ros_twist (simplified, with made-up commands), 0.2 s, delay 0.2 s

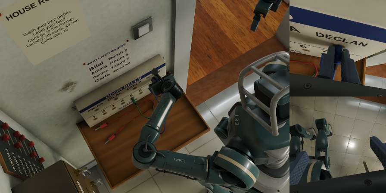R 248 -335 437, 0 0 -100, 0 -100 0, 110. L 526 8 159, 63 -28 -72, -41 -91 -1, 13. Base. Camera 107 535 1536, 28 -29 -92, -82 -57 -7

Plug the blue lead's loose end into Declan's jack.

right_twist: {linear: {x: 0.000, y: 0.000, z: 0.000}, angular: {x: 0.00, y: 0.00, z: 0.00}}
right_gripper: {position: 0.110}
left_twist: {linear: {x: 0.005, y: -0.003, z: 0.000}, angular: {x: 0.01, y: 0.02, z: 0.01}}
left_gripper: {position: 0.030}
cmd_vel: {linear: {x: -0.002, y: 0.001}, angular: {z: 0.00}}
